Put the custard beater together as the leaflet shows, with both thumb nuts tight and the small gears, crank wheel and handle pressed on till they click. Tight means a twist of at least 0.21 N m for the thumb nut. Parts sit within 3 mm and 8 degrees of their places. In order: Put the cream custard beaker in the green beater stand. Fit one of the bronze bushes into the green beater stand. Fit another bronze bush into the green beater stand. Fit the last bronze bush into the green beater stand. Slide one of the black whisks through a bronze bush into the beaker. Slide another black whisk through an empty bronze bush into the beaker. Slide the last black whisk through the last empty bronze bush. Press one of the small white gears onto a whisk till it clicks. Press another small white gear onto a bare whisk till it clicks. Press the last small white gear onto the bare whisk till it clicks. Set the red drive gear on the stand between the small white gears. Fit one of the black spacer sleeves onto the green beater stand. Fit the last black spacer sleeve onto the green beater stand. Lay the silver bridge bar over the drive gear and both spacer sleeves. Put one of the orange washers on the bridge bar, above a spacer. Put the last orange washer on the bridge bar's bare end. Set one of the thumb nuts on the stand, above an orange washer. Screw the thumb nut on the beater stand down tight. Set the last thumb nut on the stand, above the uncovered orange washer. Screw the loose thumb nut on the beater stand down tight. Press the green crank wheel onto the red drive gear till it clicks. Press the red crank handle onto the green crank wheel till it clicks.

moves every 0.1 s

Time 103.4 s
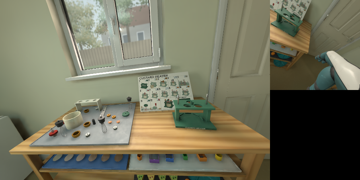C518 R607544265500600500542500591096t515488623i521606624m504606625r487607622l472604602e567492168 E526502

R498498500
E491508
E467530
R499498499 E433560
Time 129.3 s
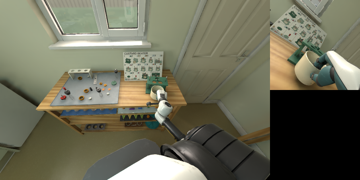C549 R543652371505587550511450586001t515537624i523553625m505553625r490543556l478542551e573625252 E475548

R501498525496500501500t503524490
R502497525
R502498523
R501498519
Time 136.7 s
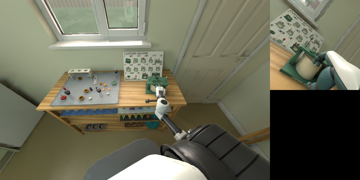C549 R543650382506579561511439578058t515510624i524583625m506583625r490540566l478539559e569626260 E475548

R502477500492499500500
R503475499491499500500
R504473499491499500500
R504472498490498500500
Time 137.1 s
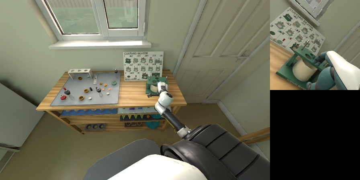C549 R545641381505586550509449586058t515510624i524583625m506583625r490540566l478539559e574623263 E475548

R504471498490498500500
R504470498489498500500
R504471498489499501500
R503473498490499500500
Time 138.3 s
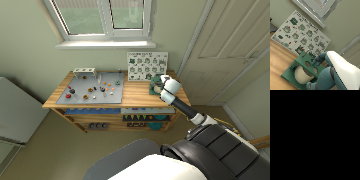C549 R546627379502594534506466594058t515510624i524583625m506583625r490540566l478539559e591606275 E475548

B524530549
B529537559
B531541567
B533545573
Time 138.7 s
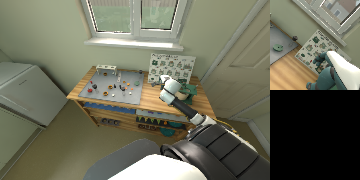C549 R547627379503594533506466594058t515510624i524583625m506583625r490540566l478539559e594607272 E475548

B534546576
B535547578
B535546576
B533543570
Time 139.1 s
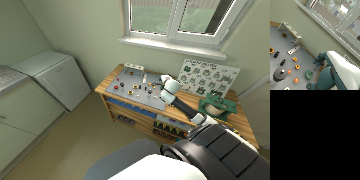C549 R547627379503594533506467594058t515510624i524583625m506583625r490540566l478539559e596606272 E475548

B530540565
R500498498500500500500 B525533555
B521527545
B516520533
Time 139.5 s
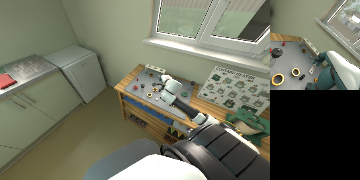C549 R548627379503594533506467594058t515510624i524583625m506583625r490540566l478539559e596605274 E475548

B509511520
B503504507
hold
hold
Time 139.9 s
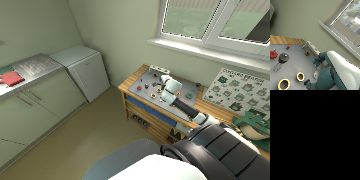C549 R548627379503594533506467594058t515510624i524583625m506583625r490540566l478539559e593604276 E475548

hold
hold
hold
hold
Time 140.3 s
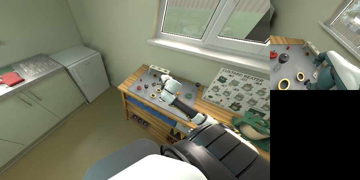C549 R547627379503594533506467594058t515510624i524583625m506583625r490540566l478539559e592606276 E475548

hold
hold
R501507507497501500500
R503516515493501501500
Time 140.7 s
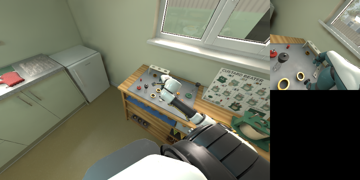C549 R548629381503595530507469595058t515510624i524583625m506583625r490540566l478539559e590607277 E475548

R505526523489501502500
R507532528487501501500
R508536531487502501500
R507535530487502501500
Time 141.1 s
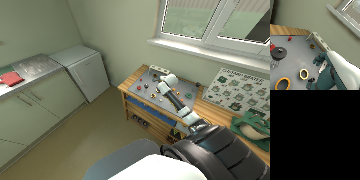C549 R551643392501599512509488599058t515510624i524583625m506583625r490540566l478539559e577615285 E475548

R506532524488501501500
R504527517491501501500
R503521508495501500500
R501515502497501500500
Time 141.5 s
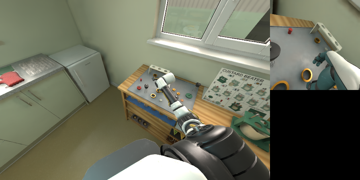C549 R553654397500600500510500599058t515510624i524583625m506583625r490540566l478539559e565616294 E475548

R500508499
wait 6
R500498499
hold
hold
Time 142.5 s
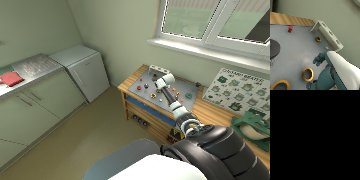C549 R553656398499600500511500599058t515510624i524583625m506583625r490540566l478539559e564617294 E475548

hold
R499505499
R499512499
R498515499500499499500
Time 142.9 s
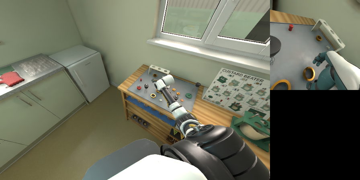C549 R553660398500600500511501599058t515510624i524583625m506583625r490540566l478539559e563617294 E475548

R499514499
R499511499
R500508499
R499503499
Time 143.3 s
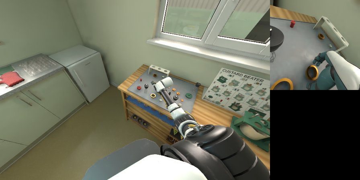C549 R553665398500600499510500599058t515510624i524583625m506583625r490540566l478539559e561619293 E475548

R499500499
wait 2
Rt500506500i500495500m500495500
hold
Ri500495500m500495500
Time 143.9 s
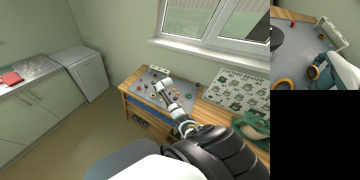C549 R553665398500600500510500599050t515514624i524580625m506580625r490540566l478539559e561619293 E475548

Rt500504500i500495500m500495500
Rt500504500i500495500m500495500
Ri500495500m500495500
Rt500499500i499500500m500495500
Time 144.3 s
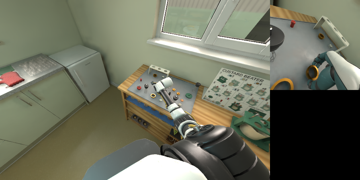C549 R553665398500600500510500599042t515517624i524575625m506575626r490540566l478539559e561619293 E475548

Rt500503500i499499500m500499500
Rt501510499i499496500m500497499r500500498l501500498
Rt501516498i500493499m500495498r500500497
Rl501501497
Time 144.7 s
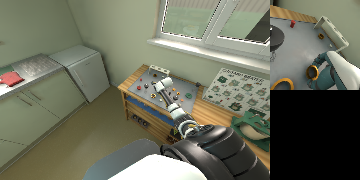C549 R553665398500600500510500599040t515518624i523574626m506574625r490540564l479539558e561619293 E475548

Rt501515497i500491498m500492498r500500497
Rr500500497l501500498
Rl500500498
Rr500500497l500500498
R499497499
R499489499r500501497l500501498
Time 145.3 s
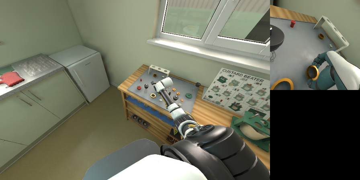C549 R553665398500600500510500599039t515519624i524573625m506573625r490540560l479540554e561619293 E475548

R500479498
R499468492500501500500
R498461484500502500500r500501498l500501498
R496454476500502500500
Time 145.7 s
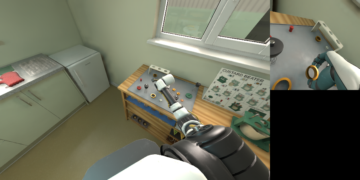C549 R553654395500600500511500599039t515518624i524573625m506573625r490541557l478541552e566617292 E475548

R496451471500502500500
R496452470500502500500i498492499r500501499
R496455471
R496461475499502501500
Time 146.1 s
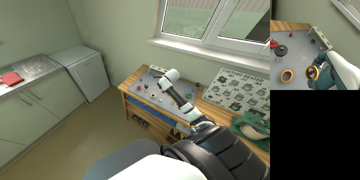C549 R551635383501600501514499599039t515519624i523574626m506573625r490542556l478542551e581610288 E475548

R496470481
R497482489499501500500
hold
hold
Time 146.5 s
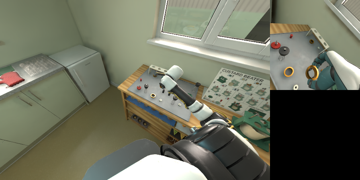C549 R551627378500600500516500599039t515519624i523574626m506573625r490542556l478542551e588604288 E475548

hold
hold
hold
R499498500
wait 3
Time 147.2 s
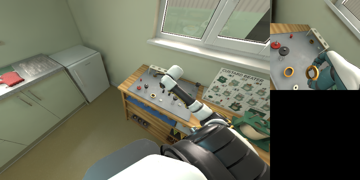C549 R551627378500600500516500599039t515519624i523574626m506573625r490542556l478542551e587604288 E475548

B501499495
B503497487
B506495477
B508493467
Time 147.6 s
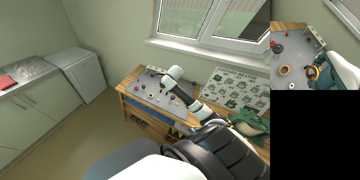C549 R551627379500600500516500599039t515519624i523574626m506573625r490542556l478542551e587604289 E475548

B510490458
B512488450
B514487442
B515486436
